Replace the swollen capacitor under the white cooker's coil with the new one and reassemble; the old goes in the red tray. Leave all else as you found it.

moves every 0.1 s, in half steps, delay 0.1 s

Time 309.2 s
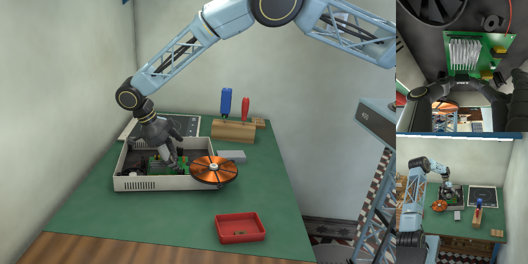C525 R483626455544589509491494599030t500472676i530611667m500526678r470616664e542495425

R501504501
R500504503
R500504500
R500504500
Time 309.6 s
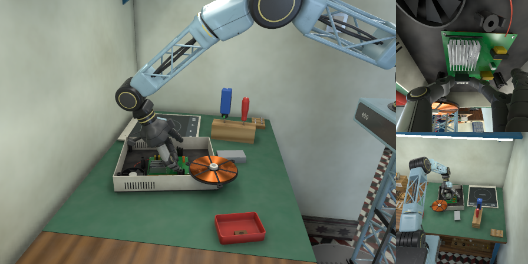C525 R483627456545589508492495600030t500472676i530611667m500526678r470616664e542496426

R500506500
R500506500
R501506499
R500506500
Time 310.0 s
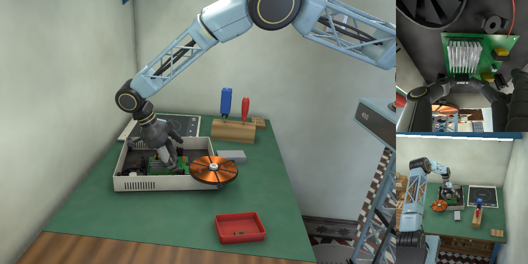C525 R483628456545589508492495600030t500472676i530611667m500526678r470616664e542497426

hold
hold
hold
Rt500501500m500498500
Rt500499500m500499500
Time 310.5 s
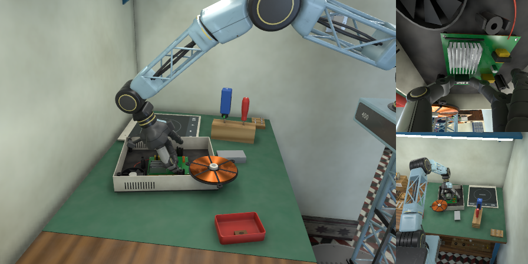C525 R483628456545589508492495600030t500472676i530611667m500526678r470616664e541497426

Rm500501500
Rt500499500
Rt500498500m500501500
Rm500501500
Rt500496500m500502500
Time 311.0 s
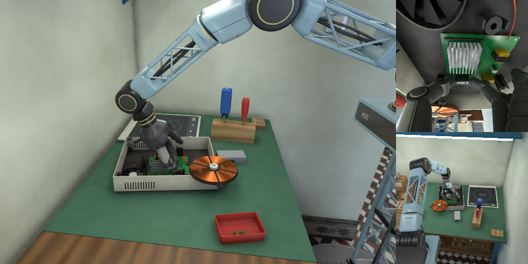C525 R483628456545589508492495600033t500471676i530611667m500527678r470616664e541497426

Rt500496500
hold
Rt500497500
hold
